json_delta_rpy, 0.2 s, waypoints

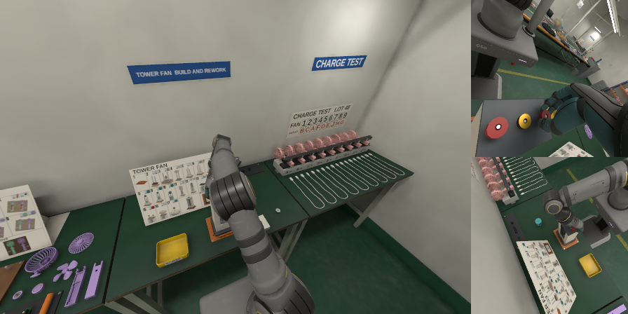R 454 57 255, 0 0 -100, -67 74 -1, 13, tips 11 25 104, 20 49 105, 6 52 105. Base. Camera 20 128 775, 75 -29 -60, -36 -93 0

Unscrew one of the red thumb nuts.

{"arm": {"position": {"x": 0.9, "y": 1.1, "z": 0.3}, "rotation": {"roll": 0.1, "pitch": 0.2, "yaw": -2.8}, "grip": 0.00, "thumb": {"thumb_x": 0.0, "thumb_y": 1.4, "thumb_z": -0.5}, "index": {"index_x": -0.5, "index_y": 0.0, "index_z": -0.5}, "middle": {"middle_x": -0.1, "middle_y": -1.0, "middle_z": -0.5}}, "base": {"forward": 0.1, "left": 0.2, "turn_left": 0.0}}
